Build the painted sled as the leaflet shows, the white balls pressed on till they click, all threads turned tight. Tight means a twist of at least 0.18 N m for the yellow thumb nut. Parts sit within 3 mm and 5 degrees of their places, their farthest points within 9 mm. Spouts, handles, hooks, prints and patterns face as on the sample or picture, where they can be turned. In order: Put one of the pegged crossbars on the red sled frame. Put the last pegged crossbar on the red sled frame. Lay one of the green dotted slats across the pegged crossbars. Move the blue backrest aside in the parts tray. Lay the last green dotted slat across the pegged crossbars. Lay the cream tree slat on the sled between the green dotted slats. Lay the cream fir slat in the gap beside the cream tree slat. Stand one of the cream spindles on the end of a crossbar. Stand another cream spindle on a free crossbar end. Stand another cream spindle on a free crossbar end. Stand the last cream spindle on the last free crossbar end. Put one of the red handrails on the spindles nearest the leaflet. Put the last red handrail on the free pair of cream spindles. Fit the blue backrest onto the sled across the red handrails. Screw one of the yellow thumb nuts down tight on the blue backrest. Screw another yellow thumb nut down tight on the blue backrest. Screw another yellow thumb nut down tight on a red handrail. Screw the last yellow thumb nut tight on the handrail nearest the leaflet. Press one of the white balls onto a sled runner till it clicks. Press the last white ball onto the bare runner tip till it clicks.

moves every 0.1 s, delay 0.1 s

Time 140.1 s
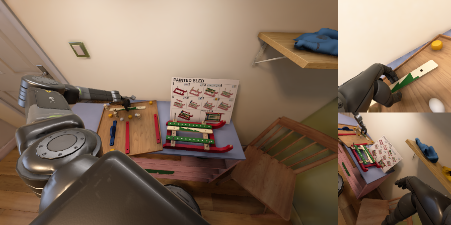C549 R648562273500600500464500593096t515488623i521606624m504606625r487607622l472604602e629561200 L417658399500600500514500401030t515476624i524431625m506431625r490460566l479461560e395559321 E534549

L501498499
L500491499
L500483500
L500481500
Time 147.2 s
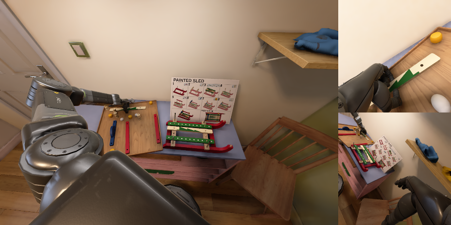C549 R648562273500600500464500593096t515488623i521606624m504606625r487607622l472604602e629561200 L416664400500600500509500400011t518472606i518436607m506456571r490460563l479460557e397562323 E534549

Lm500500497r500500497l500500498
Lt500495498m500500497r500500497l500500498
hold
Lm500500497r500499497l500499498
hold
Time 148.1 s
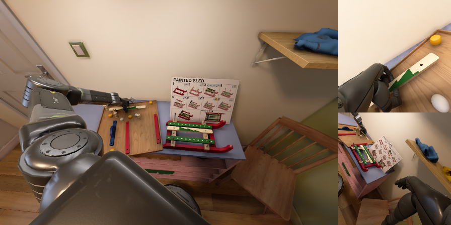C549 R648562273500600500464500593096t515488623i521606624m504606625r487607622l472604602e629561200 L416661399500600500508500400011t518472606i518435608m506456564r490459557l478459552e396561321 E534549

L529461474500526500500m500499499r500498499
L536467467500532500500
L540475465500535500500
L540481466500535499500
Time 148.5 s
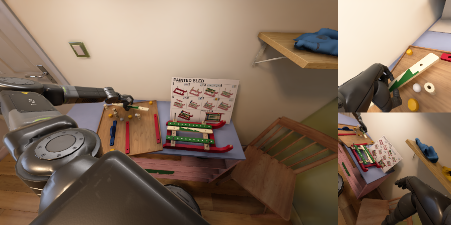C549 R648562273500600500464500593096t515488623i521606624m504606625r487607622l472604602e629561201 L429646389499600500470500405012t518472606i518435608m506455563r490457556l478458551e388554312 E534549

L539485467499535499500
L538487468499535500500
L538488469500535500500
L537488470500535499500
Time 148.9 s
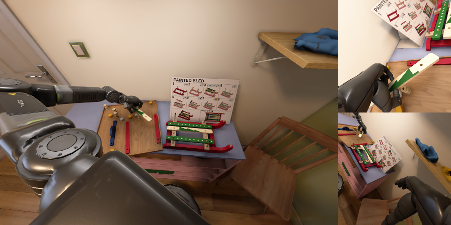C549 R648562273500600500464500593096t515488623i521606624m504606625r487607622l472604602e629561201 L444640376499600500428499430012t518472606i518436608m506454563r490457556l478458551e385552308 E534549

L537488471499535499500
L537487473499534500500
L537487475499535500500
L537488476499535500500
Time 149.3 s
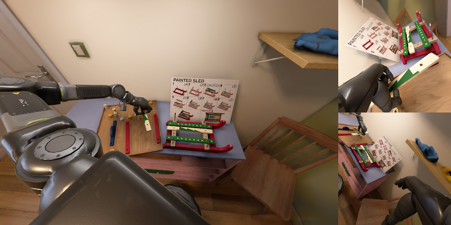C549 R648562273500600500464500593096t515488623i521606624m504606625r487607622l472604602e629561201 L459635364499600500404499473012t518472606i518436608m506454563r490457556l478458551e386553310 E534549

L536488478500534499500
Re501500500 L537488478500534499500e521503525
L538487479500535500500
L538486481500535501500
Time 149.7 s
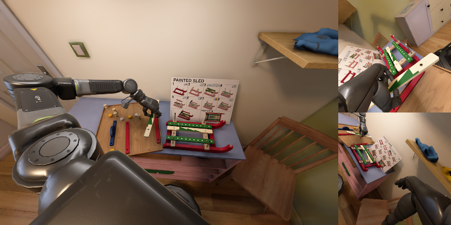C549 R648562273500600500464500593096t515488623i521606624m504606625r487607622l472604602e629561201 L475631355500600500403500522012t518472606i518435608m506454563r490457556l478458551e393555319 E534549

L539487480499535500500
L541486482499534500500
L543486483500534500500
L544486484500534500500
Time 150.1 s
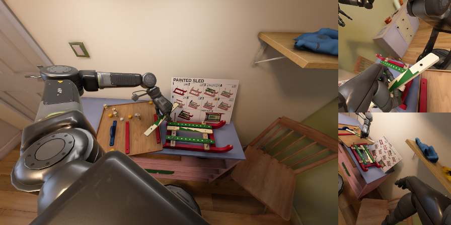C549 R648562273500600500464500593096t515488623i521606624m504606625r487607622l472604602e628561200 L491625347500600500425500567012t518472606i518435608m506454563r490457556l478458551e407556332 E534549

L546486484500534500500
L548488484500533500500e566498524
L550497484500534500500t499495498e572500519
L551509484500534500500e576507512
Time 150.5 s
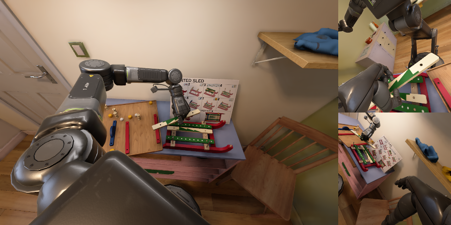C549 R648562273500600500464500593096t515488623i521606624m504606625r487607622l472604602e628561200 L511620341500600500466500594012t518472606i518436608m506454563r490457556l478458551e431556343 E534549

L544527485500531500500e572517504
L531542489500526500500e558523497
L516548493500518500500e540525494
L505542497e521522494
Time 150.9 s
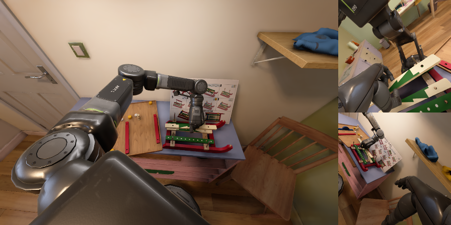C549 R648562273500600500464500593096t515488623i521606624m504606625r487607622l472604602e627561200 L527634336499600500507500600012t517471607i518435608m506454563r490457556l478458551e459562346 E534549

L499530500e509515496
L498518500
L499509500
L500504500
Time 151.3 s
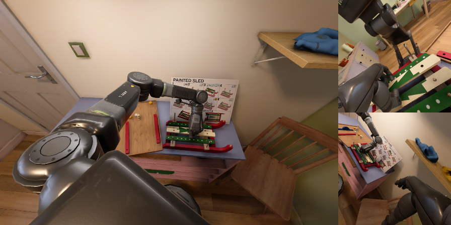C549 R648562273500600500464500593096t515488623i521606624m504606625r487607622l472604602e628561200 L528645335499600500511500599012t517471607i518435608m506454563r490457556l478458551e466569344 E534549

hold
hold
L498499500500500499500
hold
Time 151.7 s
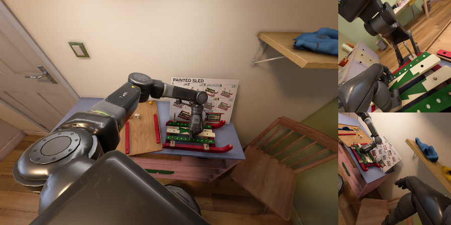C549 R648562273500600500464500593096t515488623i521606624m504606625r487607622l472604602e628561200 L528646336499600500511500599012t517471607i518435608m506454563r490457556l478458551e466570344 E534549

hold
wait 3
L498499500
hold
hold
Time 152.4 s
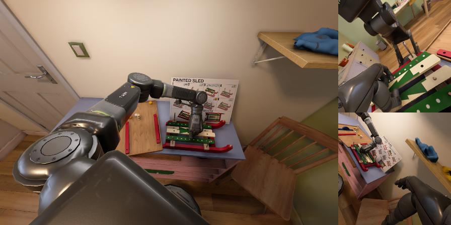C549 R648562273500600500464500593096t515488623i521606624m504606625r487607622l472604602e628561200 L528646336500600500511500599012t517471607i518435608m506454563r490457556l478458551e466570344 E534549

hold
L497499500500499501500
L496500500500498502500
L497501500
L498502500
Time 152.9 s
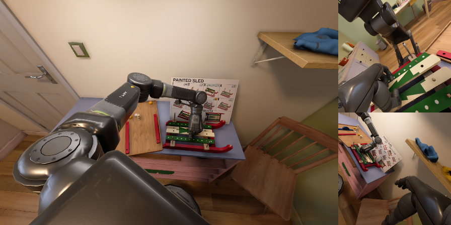C549 R648562273500600500464500593096t515488623i521606624m504606625r487607622l472604602e628561200 L527646336498600500510500600012t517471607i518435608m506454563r490457556l478458551e465570344 E534549

L498502500501499500500
hold
L499500500500500500500
hold
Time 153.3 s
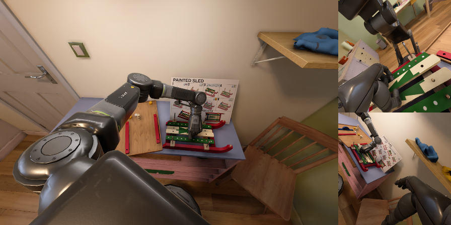C549 R648562273500600500464500593096t515488623i521606624m504606625r487607622l472604602e628561200 L527647336498600501508500600012t517471607i518435608m506454563r490457556l478458551e465570344 E534549

hold
hold
hold
L500500500
hold
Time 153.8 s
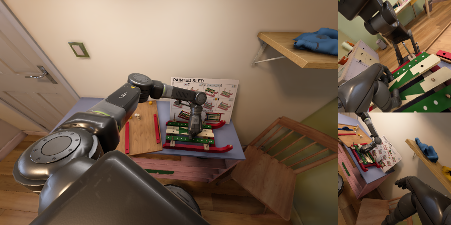C549 R648562273500600500464500593096t515488623i521606624m504606625r487607622l472604602e628561200 L527647336498600500509500600012t517471607i518435608m506454563r490457556l478458551e466570344 E534549

L499500499
L498501499t500496498i502508496
hold
L499502500
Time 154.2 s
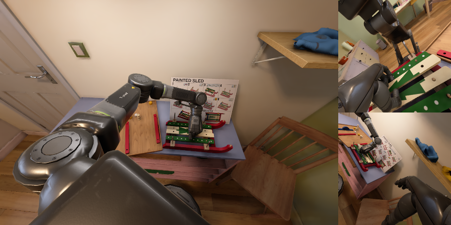C549 R648562273500600500464500593096t515488623i521606624m504606625r487607622l472604602e628561200 L527648336498600500509500600012t517472607i518436608m506454563r490457556l478458551e466571344 E534549

L499502500
L499503500
L499503500
hold
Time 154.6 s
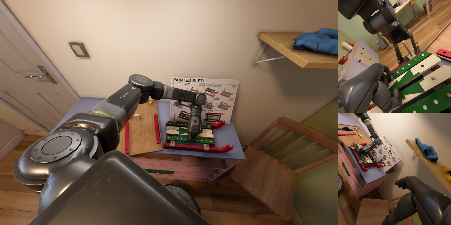C549 R648562273500600500464500593096t515488623i521606624m504606625r487607622l472604602e628561200 L528649336498600500509500600012t517472607i518436608m506454563r490457556l478458551e466571344 E534549

hold
Lt499497499i500506498
L498499499t500499499i500502499
Lt500501500i500499500
L499498500t500502500
Lt500503500i500498500
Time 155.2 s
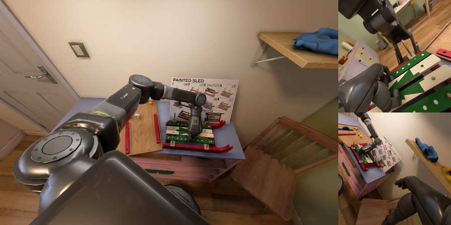C549 R648562273500600500464500593096t515488623i521606624m504606625r487607622l472604602e628561200 L528649336498600500509500600012t517472606i518435608m506454563r490457556l478458551e466572344 E534549

Lt500503500i500497500
Lt499504500i499494500m500501502r500501501l500501501
Li499493500m500501505r500501502
Li499495500m500500506r500502506l501502505
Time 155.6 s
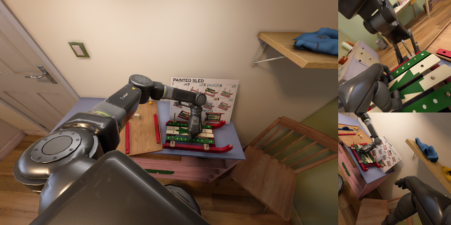C549 R648562273500600500464500593096t515488623i521606624m504606625r487607622l472604602e628561200 L528649336498600500509500600017t517475606i518432607m506455563r490457556l478459551e466572344 E534549

Li499499500m500500506r500501504l501501504
L499494500m500500505r500503504
L499488500m500501505r500501505l500500502
L499486504
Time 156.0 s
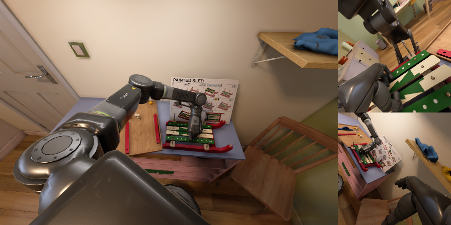C549 R648562273500600500464500593096t515488623i521606624m504606625r487607622l472604602e628561200 L528649336498600500509500600021t516477607i517428608m506455571r490459561l479460555e466571344 E534549

L500490509l500500502
L500495512r500500502l500500502
L501499512r500500501
L500506508l500500502
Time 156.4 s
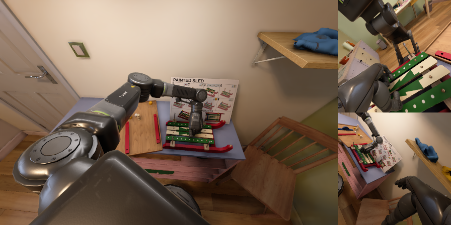C549 R648562273500600500464500593096t515488623i521606624m504606625r487607622l472604602e628561200 L528645339498600500509500600021t516478607i517428608m506456574r490460565l478460557e466570344 E534549

L499511503
L499512500l501500501e505504498
L499509499e504502498
L499506500
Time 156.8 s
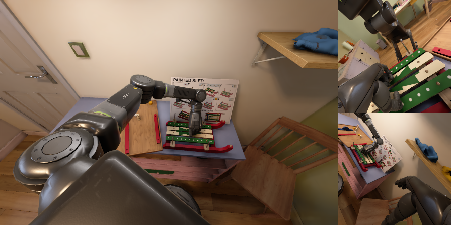C549 R648562273500600500464500593096t515488623i521606624m504606625r487607622l472604602e628561200 L528648341498600500509500600020t516478607i517428608m506456574r490460566l478460559e468572343 E534549

L499505500
hold
Li500500501
hold
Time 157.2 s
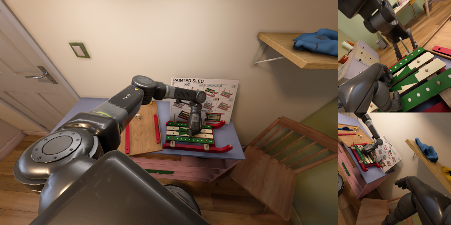C549 R648563273500600500464500593096t515488623i521606624m504606625r487607622l472604602e628561200 L529650341498600500509500600020t516477606i517429607m506456574r490460566l479460559e469572343 E534549

Li500500502
hold
L498500500t500500501
L498492500
L498482500i499499502
L499472500i499500500
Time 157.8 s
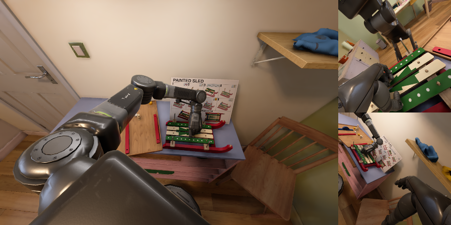C549 R648563273500600500464500593096t515488623i521606624m504606625r487607622l472604602e628561200 L528648341498600500509500600020t517477607i517429609m506456574r490460566l479460559e469572343 E534549

L498469499i500500499
L499473499e497484504
L499481500
hold
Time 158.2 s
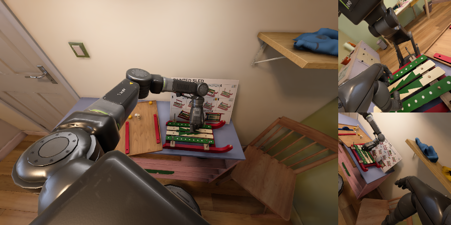C549 R648562273500600500464500593096t515488623i521606624m504606625r487607622l472604602e628561200 L528636341498600500509500600020t517477607i517429608m506456574r490460566l479460559e466565345 E534549

hold
hold
hold
hold
Lt500501502i500498504m500500503
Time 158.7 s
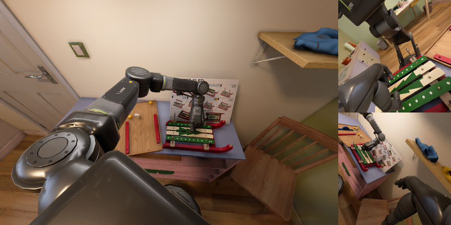C549 R648562273500600500464500593096t515488623i521606624m504606625r487607622l472604602e628561200 L528635341498600500509500600020t517477607i517429608m506456574r490460566l479460559e466564345 E534549

Lt501508511i500488513m499498518
Lt501521517i502476517m498481539
Lt501530513i507470511m499449546
Lt501527505i505482504m501445533
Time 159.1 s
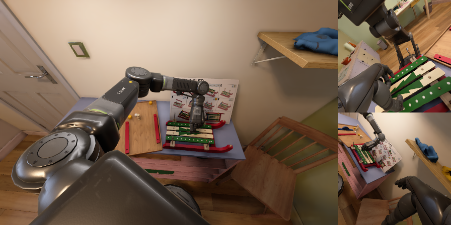C549 R648562273500600500464500593096t515488623i521606624m504606625r487607622l472604602e628561200 L528635341498600500509500600047t518491621i517410624m505449603r490460566l479460559e466564345 E534549

Lt498515500i505493500m502459513
Li502497500m502479501
Lt497502500
Lm500495499
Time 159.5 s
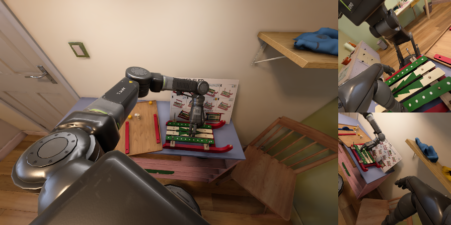C549 R648562273500600500464500593096t515488623i521606624m504606625r487607622l472604602e628561200 L528635341498600500509500600096t516511623i523396625m506397626r490460566l479460559e466564345 E534549

hold
L492499500500499500500t500490501i500509501m500505500
L481499500500497500500t500489501i500514501m500511500
L467499502500494499500t500487501i500514501m500512500
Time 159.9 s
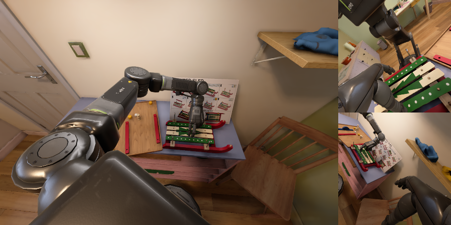C549 R648562273500600500464500593096t515488623i521606624m504606625r487607622l472604602e628561200 L527635341498600500508500600094t515507624i523400625m506396625r490460566l479460559e465564345 E534549

L453500504500491499500t500487500i500511500m500512500
L445500506500488500500t500487500i500511500m500512500e441493498
L443500507500486500500t500487500i500510500m500512500e441493494
L443499509500485500500t500487500i500511500m500512500e443493490
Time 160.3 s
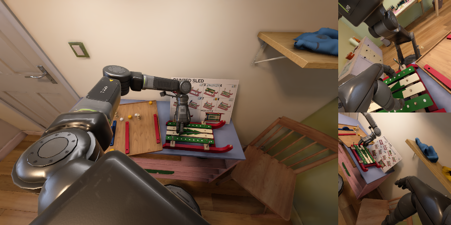C549 R648562273500600500464500593096t515488623i521606624m504606625r487607622l472604602e628561200 L508636343498600500494500600062t515491624i523416626m506412625r490460566l479460559e446563346 E534549

L443501512500485500500t500489500i500512500m500512500e444496485
L444500515500484500500t500491500i500511500m500512500e448496482
L445500518499484500500t500493500i500506500m500510500e453495480
L446500522500483499500t500498500i500504500m500505500e459494480
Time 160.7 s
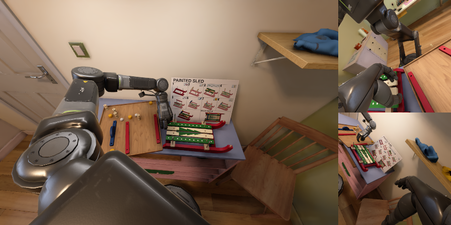C549 R648562273500600500464500593096t515488623i521606624m504606625r487607622l472604602e628561200 L485636348499600500471500596036t515479624i523429626m506427625r490460566l479460559e422561340 E534549

L448501525500484500500t500497500m500503500e468496482
L451500529500485500500t500498499i500503499m500502499e476496485
L453500532500485500500t500499500i501500500m500501500
L455501534500486500500t500499500
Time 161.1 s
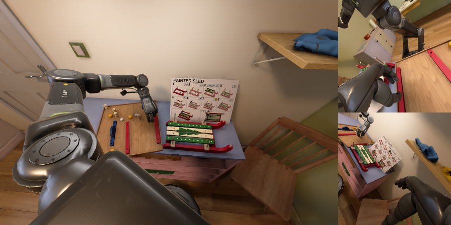C549 R648562273500600500464500593096t515488623i521606624m504606625r487607622l472604602e629561200 L464637360500600499450500587028t515475624i523433625m506432625r490460566l479460559e408559332 E534549

L455502534501487500500i500499500
L460504530501489500500
L468507523501492500500
L480510514500496501500
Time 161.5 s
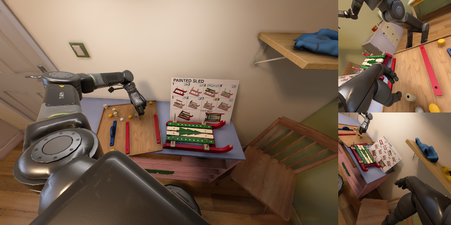C549 R648562273500600500464500593096t515488623i521606624m504606625r487607622l472604602e629561200 L446638373501600500435501576028t515475624i524432625m506432625r490460566l479460559e405560330 E534549

L492509506
L499507501
L501504499
L500502499
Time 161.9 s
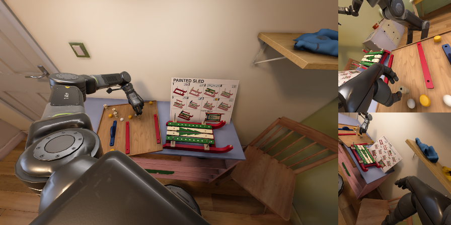C549 R648562273500600500464500593096t515488623i521606624m504606625r487607622l472604602e628561200 L443642375500600500434500575028t515475624i524432625m506432625r490460566l479460559e408562331 E534549

hold
hold
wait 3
L501498499
hold
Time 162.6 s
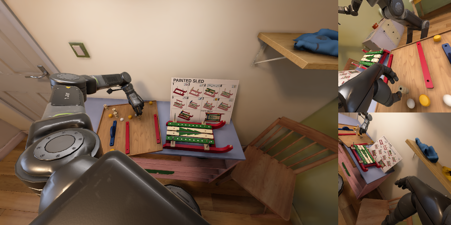C549 R648562273500600500464500593096t515488623i521606624m504606625r487607622l472604602e628561200 L443643375500600500434500575028t515475624i524432625m506432625r490460566l479460559e408562332 E534549

hold
hold
L501504499500499500500
L501509500
L501512500e507503505
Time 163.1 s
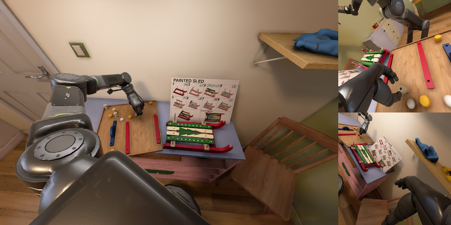C549 R648562273500600500464500593096t515488623i521606624m504606625r487607622l472604602e629561200 L443644375500600500433500574028t515475624i524432625m506432625r490460566l479460559e408563332 E534549

L501513500
L501514499
L500514498
L499511499
